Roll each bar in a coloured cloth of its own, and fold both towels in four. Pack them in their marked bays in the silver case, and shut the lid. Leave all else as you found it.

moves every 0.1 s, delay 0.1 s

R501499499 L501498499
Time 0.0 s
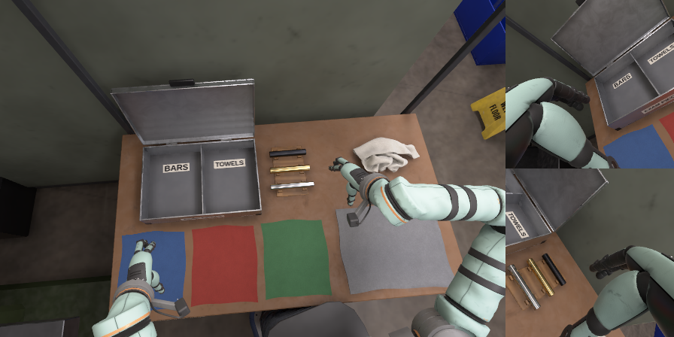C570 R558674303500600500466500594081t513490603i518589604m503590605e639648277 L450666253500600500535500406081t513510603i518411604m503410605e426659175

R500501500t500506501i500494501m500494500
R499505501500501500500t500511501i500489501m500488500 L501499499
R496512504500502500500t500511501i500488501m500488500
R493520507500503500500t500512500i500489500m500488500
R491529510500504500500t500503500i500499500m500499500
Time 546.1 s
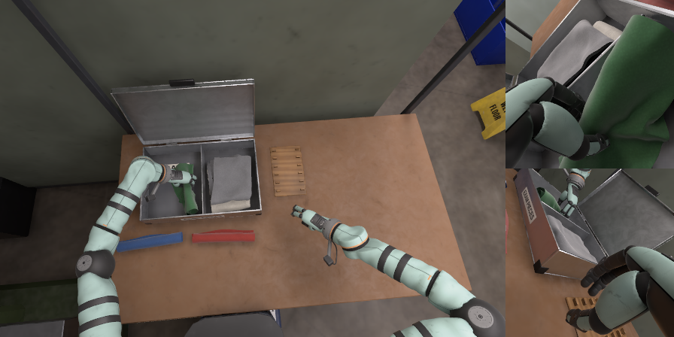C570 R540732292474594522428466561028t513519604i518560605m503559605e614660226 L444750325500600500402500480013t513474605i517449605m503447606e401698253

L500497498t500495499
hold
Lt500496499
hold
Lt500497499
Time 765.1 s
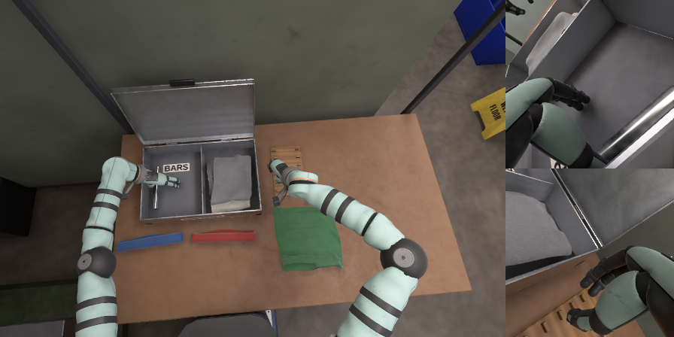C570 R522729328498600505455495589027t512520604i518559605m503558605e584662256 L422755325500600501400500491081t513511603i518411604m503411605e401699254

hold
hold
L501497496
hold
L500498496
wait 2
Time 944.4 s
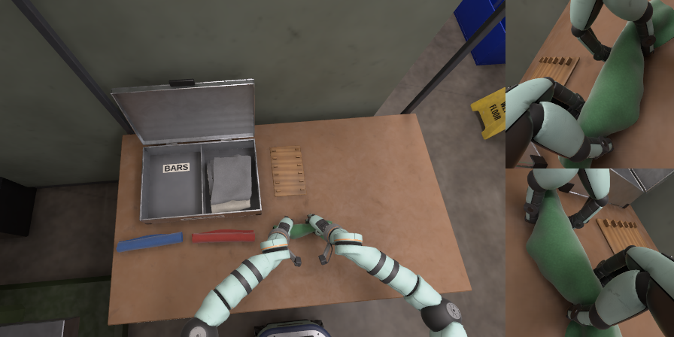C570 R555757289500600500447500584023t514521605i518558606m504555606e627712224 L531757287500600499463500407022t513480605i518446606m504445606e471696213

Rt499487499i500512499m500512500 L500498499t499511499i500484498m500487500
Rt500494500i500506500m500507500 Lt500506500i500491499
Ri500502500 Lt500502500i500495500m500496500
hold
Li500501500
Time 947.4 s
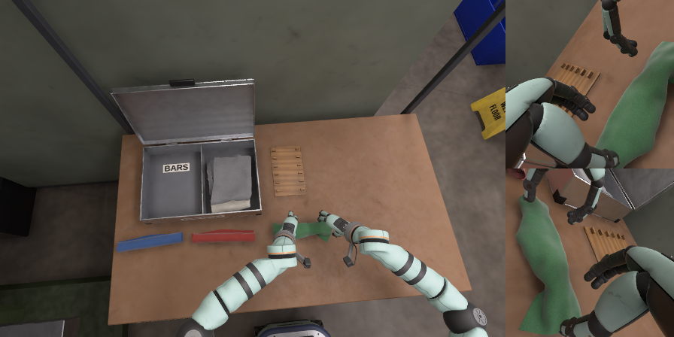C570 R568745288497600503433496574051t513507605i518571605m504571605e641707222 L534745286505600505476506403050t512492604i518430605m504429605e470690213

R530495495502489502500 L508496496504491496500
R530496495502488502500 L508497498505491496500
R529497494502487503500 L508498499505491497500
R529498492502487503500 L508500501506492497500
R529498490502487503500 L508501502508493497500
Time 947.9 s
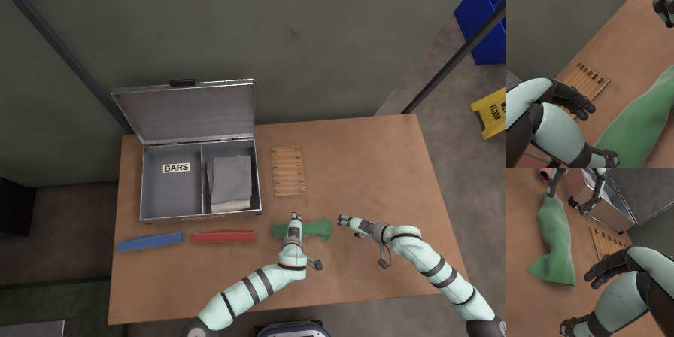C570 R584743286491599506418489557051t513507605i518571605m504571605e654708215 L539743285511598515495515401050t512492604i518430605m504429605e472693214

R529499490502487504500 L508502503508492497500
R528499490501487504500 L507503503508492497500
R525499491501488503500 L507502503507494497500
R521499493501490503500 L506501502506495497500
R514499495501494502500 L503500501505496498500
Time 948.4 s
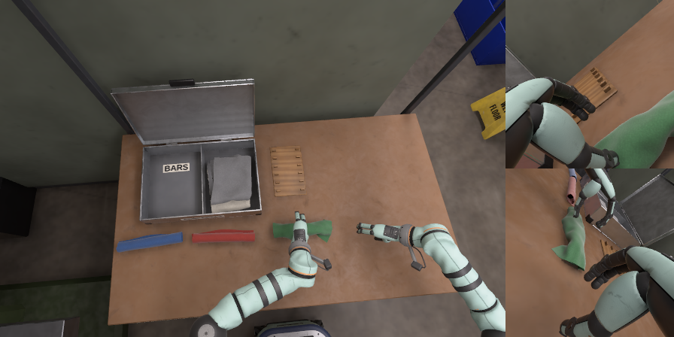C570 R600743281483598507408481535051t513507605i518571605m504571605e663710208 L544745288513595530510529405050t512492604i518430605m504429605e476700214

R508499496500496501500 L502500500503497499500e505502501
R503498497
hold
hold
hold
hold
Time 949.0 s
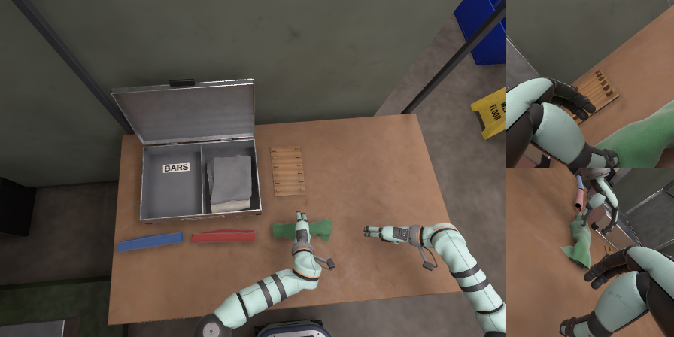C570 R604743279480598506406479528051t513507605i518571605m504571605e664710206 L545746289513593535515533407050t512492604i518430605m504429605e478701214

L498498499
R498498499
hold
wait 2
Lt513513500i500494501m500486500
Lt512517499i500486499m500483500
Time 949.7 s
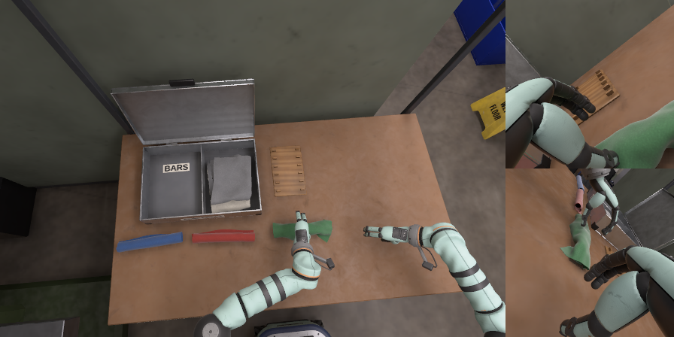C570 R604743280480598506406479528051t513507605i518571605m504571605e664710206 L545746289513593535515533407051t513492605i518429605m504429605e478701214

Lt512521496i501483497m500483499
Lt512520492i502483496m500483497
Lt512517491i503483494m500483495
Lt510511493i502484493m500483494
Lt510506495i502485492m500483493
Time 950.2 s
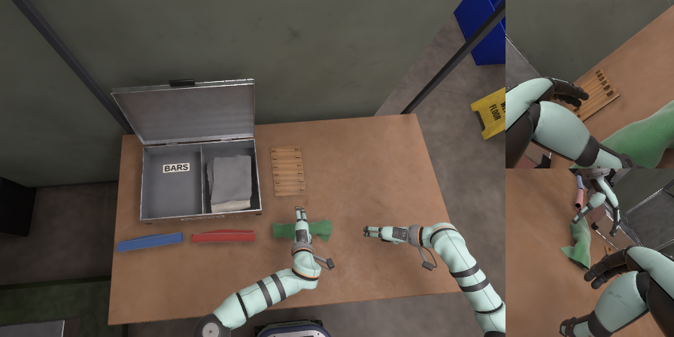C570 R604743280480598506406479528051t513507605i518571605m504571605e664710206 L545746289513593535515533407081t533521597i520405601m503401603e478701214

Lt509502496i501486491m500485492
Lt510501496i501487490m500488493
Lt511502495i501489491m500491495
Lt509500496i501490490m500494497
Lt510500496m500495498
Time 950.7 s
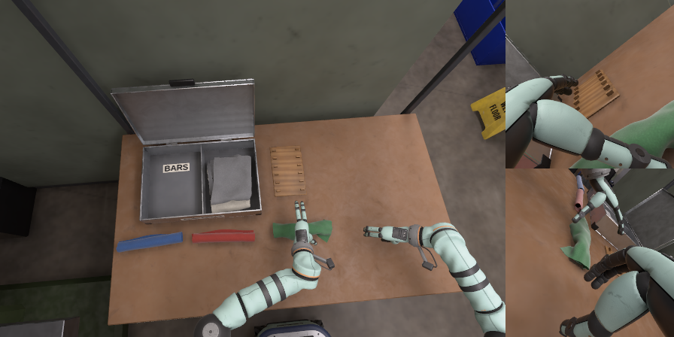C570 R604743280480598506406479528051t513507605i518571605m504571605e664710206 L545746289513593535515533407081t548522592i522384587m503381593e478701214

Lt511501494i501497496m500495497
L499499499t510500494i501496495m500495496
L499501499501500500500t512502491m500495496
L500502498t512503489m500496496
L500503499502500499500t511501491i500498497
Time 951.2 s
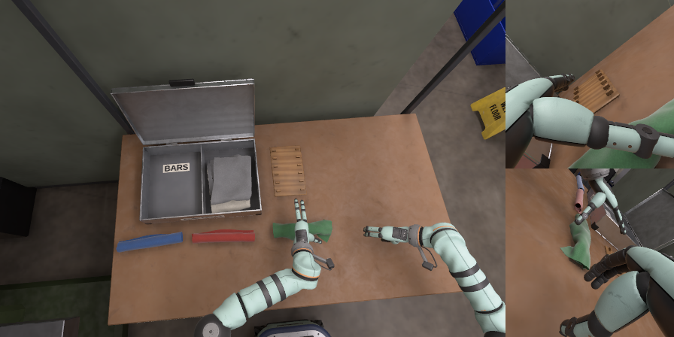C570 R604743280480598506406479528051t513507605i518571605m504571605e664710206 L545746289513593536515534407081t565518585i523380582m503373587e478701214

L500505499t511500489
L500506499502499499500t511499488
L500506499503499499500t510500488
L500506499503500499500t508498491
L500506499502500499500t506498493
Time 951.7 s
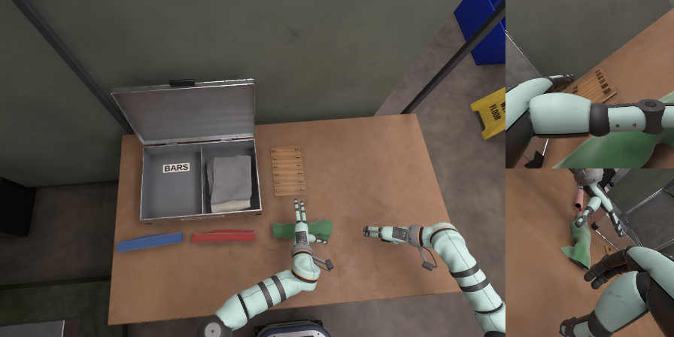C570 R604743280480598506406479528051t513507605i518571605m504571605e664710206 L545750289514591539516537408081t580516571i522380582m503372586e479705213

L500506499502499499500t507497492
L501505499503499499500t507496491
L501505499503500499500t507496490
L500506499503500499500t507497488
L500506499t506496488
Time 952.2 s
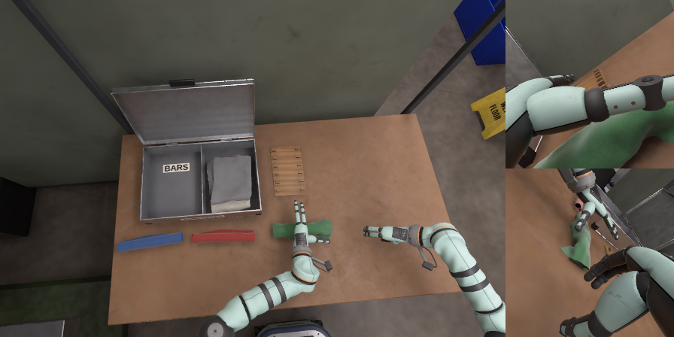C570 R604743280480598506406479528051t513507605i518571605m504571605e664710206 L546754290516589544517541410081t592510558i522380582m503372586e480709212

L500505499502499499500t506496487
L500504499t505497487
L500502499501500500500t504497488
L499500499501500500500t503497486
L499499499t503497485
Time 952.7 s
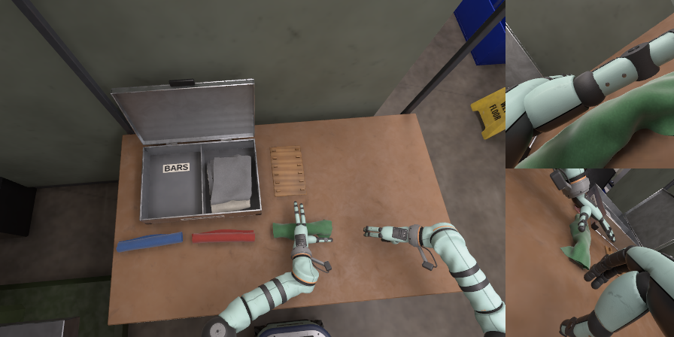C570 R604743280480598506406479528051t513507605i518571605m504571605e664710206 L546757290516587546518543412081t601499541i522380582m503372586e481712211

hold
hold
L499500499
L499503499e503499501
L499507499e504501501
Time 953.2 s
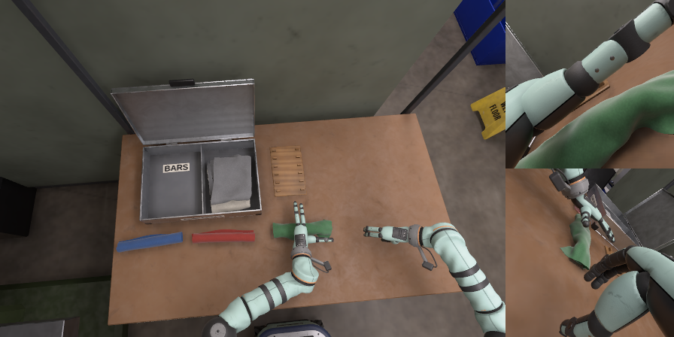C570 R604743280480598506406479528051t513507605i518571605m504571605e664710206 L546758290516587546519543412081t603494529i522380582m503372586e481712211

L500510498e504504499
L500513498
L499514499
L499514499
L499512498
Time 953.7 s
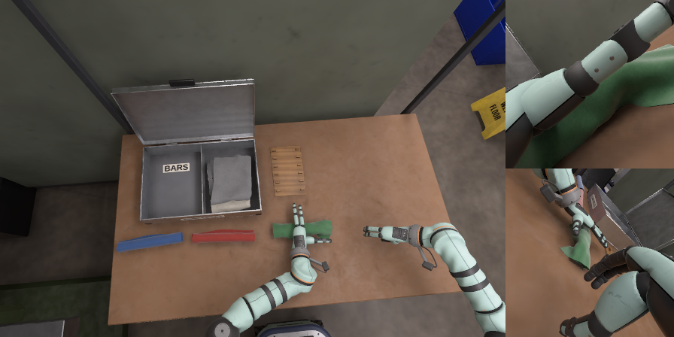C570 R604743280480598506406479528051t513507605i518571605m504571605e664710206 L546765290516587546519543412081t603495529i522380582m503372586e483714210

L499509499
L499506498
L499505496
L499506494
L500506491500500499500
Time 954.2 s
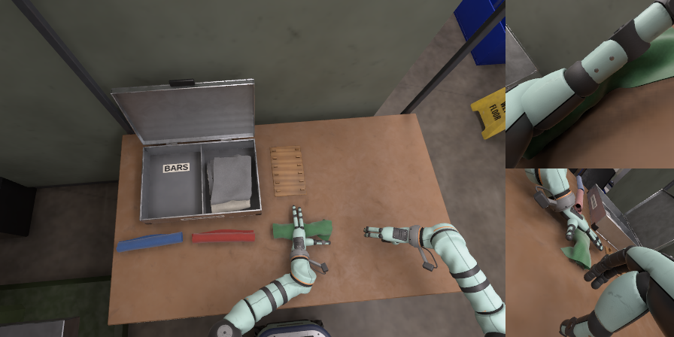C570 R604743279480598506406479528051t513507605i518571605m504571605e664710206 L547768289515587547518544412081t603495529i522379582m503372586e484717209

L500505489e497503498
L500502489
L500501487i500497496m501500500
L500501486i500496493m501502503
L500502487m500504506
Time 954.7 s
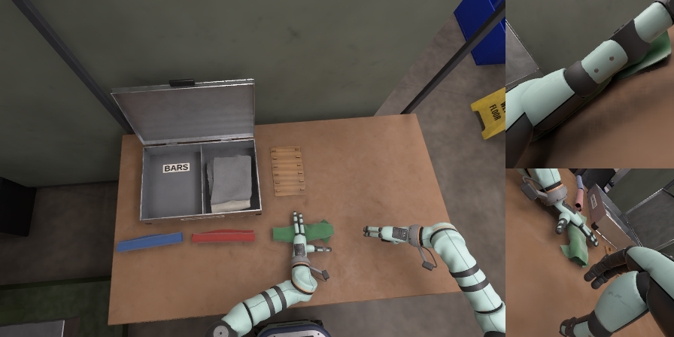C570 R604743280480598506406479528051t513507605i518571605m504571605e664710206 L547769284515587547518544412081t603495529i523378580m504371585e482718208

L500502487i501496493
L500502487i500498497m498506507
L501503487i500500501m497507507
L501504487i500502502m496505505
L501504488i500503503m496504503e498503498
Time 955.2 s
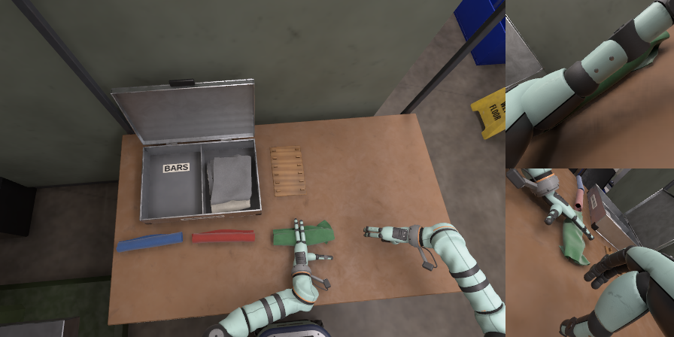C570 R604743279480598506406479528051t513507605i518571605m504571605e664710206 L547768277515587547518545412081t603495528i523376577m504372587e479721206

L500503489i500503504
L500503492i500502502m499503503
L500503495m500502503
Lm502503504
L499502498m503505507
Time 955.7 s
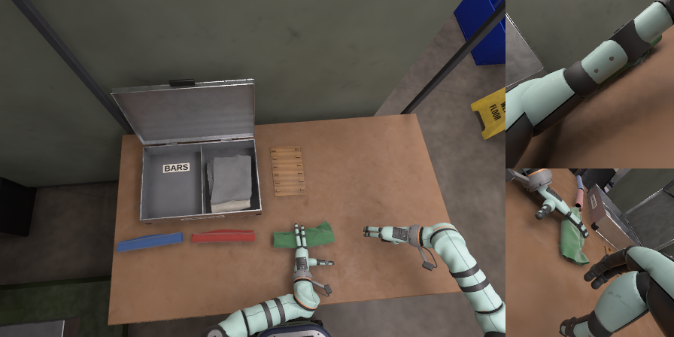C570 R604743279480598506406479528051t513507605i518571605m504571605e664710206 L548768273515587548518545412081t603496528i523380581m502371584e478722205

Lm503505507
hold
Lm500510511
Lm497510511
Lm495509510
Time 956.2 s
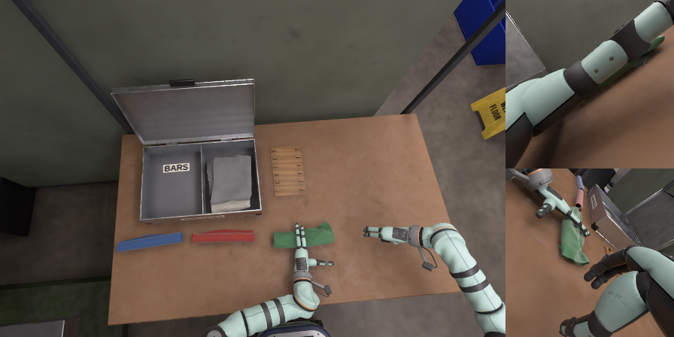C570 R604743279480598506406479528051t513507605i518571605m504571605e664710206 L548768273516586548518545413081t603496528i523380581m506370584e478722205

Lm493508508
Lm493507506
Lm494506505
L499504498m496505504
L499503497m499503503
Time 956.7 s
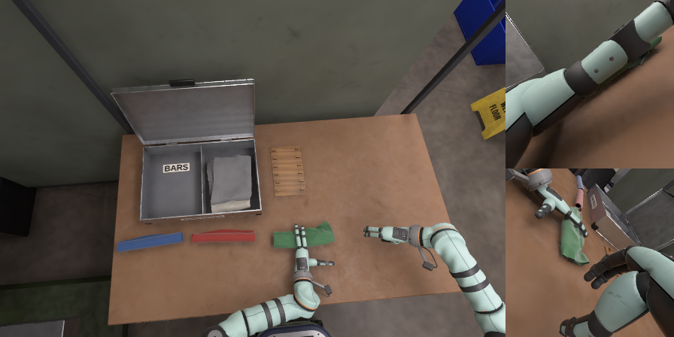C570 R604743279480598506406479528051t513507605i518571605m504571605e664710206 L548768273515586548518545413081t603496528i523380581m501373587e478722205

L499502494m502501503
L499502491m505504506
L499501489m506505507
L500501487m505510511
L501501486m502512512
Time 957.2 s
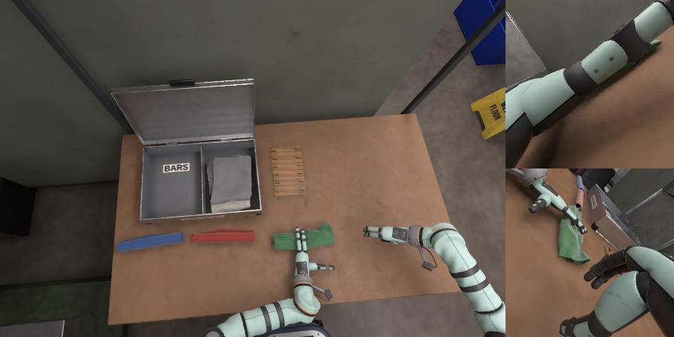C570 R604743279480598506406479528051t513507605i518571605m504571605e664710206 L548767270515586548518545413081t603496528i523380581m506368582e477724203

L501501486m498510511e498502497
L501501486m493509509e498502498
R499499499 L501501486m489509508e498504497
L501501487m487509507e498504496
L500501488m487509507
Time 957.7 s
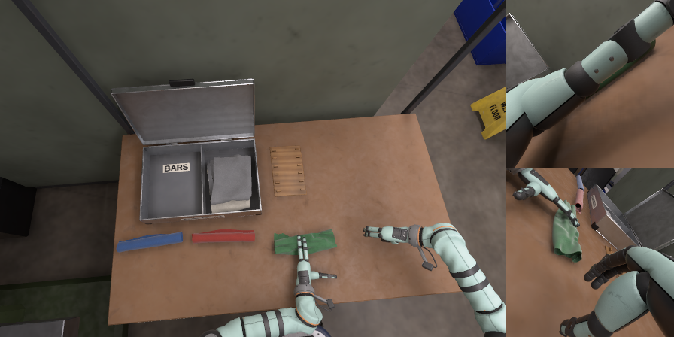C570 R604743279480598506406479528051t513507605i518571605m504571605e664711206 L549767262516586548518545413081t603496528i523380581m504372586e475726201

L499501491m489508507
L499501494m495508508
L499501496m503505507
Lm512505507
Lm514505507
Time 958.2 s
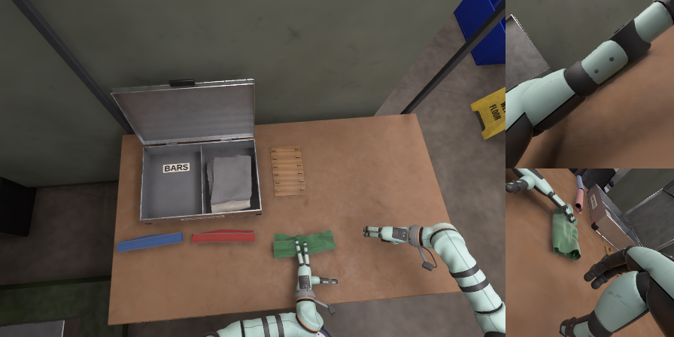C570 R604743279480598506406479528051t513507605i518571605m504571605e664710206 L549766259515586548518545413081t603496528i523380581m497370584e475727200

L500501499m514507507
Lm508506506
Lm499500500
Lm490495493
Lm486495493
